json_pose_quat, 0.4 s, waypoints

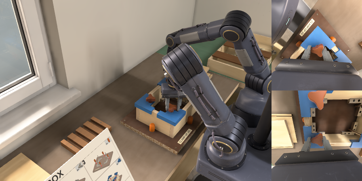R 456 -99 141, 0 0 -100, -8 100 0, 39. L 337 88 140, 0 0 -100, 78 63 0, 39. Base. Camera -67 907 908, 48 -64 -60, -80 -60 1
{"right": {"position": [0.456, -0.099, 0.141], "rotation": [0.000, -0.040, 0.999, 0.000], "gripper": 0.039}, "left": {"position": [0.337, 0.088, 0.140], "rotation": [0.001, 0.429, 0.903, 0.000], "gripper": 0.039}, "base": [0.000, 0.000, 0.000]}

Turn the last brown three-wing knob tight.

{"right": {"position": [0.456, -0.098, 0.142], "rotation": [0.000, -0.042, 0.999, 0.001], "gripper": 0.068}, "left": {"rotation": [0.000, 0.426, 0.905, -0.001], "gripper": 0.068}}
